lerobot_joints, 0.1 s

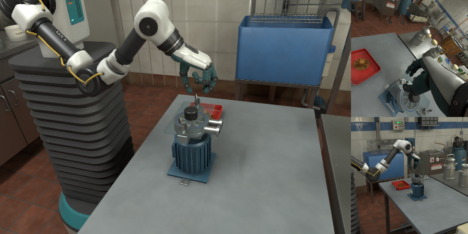R joints 45 8 95 20 -100 -12, 603 -240 227, 2 1 -100, 95 32 2, 29, tips 15 25 125, 24 69 125, 7 68 125, -10 40 66, -22 39 59. Torso joints 340. Base. Camera 754 -887 552, -28 80 -53, 96 29 -6
{"j1.pos": 44.6, "j2.pos": 7.9, "j3.pos": 94.7, "j4.pos": 19.8, "j5.pos": -99.7, "j6.pos": -12.0, "grip.pos": 30, "thumb_x.pos": 14.7, "thumb_y.pos": 24.8, "thumb_z.pos": 124.8, "index_x.pos": 23.9, "index_y.pos": 68.7, "index_z.pos": 125.2, "middle_x.pos": 6.8, "middle_y.pos": 68.3, "middle_z.pos": 125.5, "ring_x.pos": -9.9, "ring_y.pos": 40.0, "ring_z.pos": 66.2, "little_x.pos": -21.7, "little_y.pos": 39.5, "little_z.pos": 59.1, "t1.pos": 340.4, "forward.pos": 0.0, "left.pos": 0.0, "turn_left.pos": 0.0}

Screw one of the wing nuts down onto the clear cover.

{"j1.pos": 41.0, "j2.pos": 13.4, "j3.pos": 99.9, "j4.pos": 30.2, "j5.pos": -94.0, "j6.pos": -8.0, "grip.pos": 30, "thumb_x.pos": 14.8, "thumb_y.pos": 24.4, "thumb_z.pos": 124.8, "index_x.pos": 23.9, "index_y.pos": 69.4, "index_z.pos": 125.2, "middle_x.pos": 6.8, "middle_y.pos": 68.2, "middle_z.pos": 125.5, "ring_x.pos": -9.9, "ring_y.pos": 39.9, "ring_z.pos": 65.7, "little_x.pos": -21.6, "little_y.pos": 39.5, "little_z.pos": 59.3, "t1.pos": 340.3, "forward.pos": 0.0, "left.pos": 0.1, "turn_left.pos": 0.0}
